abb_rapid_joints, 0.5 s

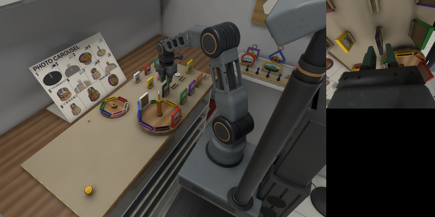R joints 25 19 104 0 57 67, 460 -183 111, 1 0 -100, -100 4 -1, 27. Torso joints 443. Base. Camera -9 590 770, 39 -61 -69, -85 -53 -1
MoveAbsJ [24.7,19.0,103.9,0.3,56.7,67.4], vmax, fine, tool0;
g_MoveTo 27.1;
Set_torso [443.3];
Set_base [0.0,0.0,0.0];

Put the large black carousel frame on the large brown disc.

MoveAbsJ [24.6,22.4,105.1,0.3,52.2,67.4], vmax, fine, tool0;
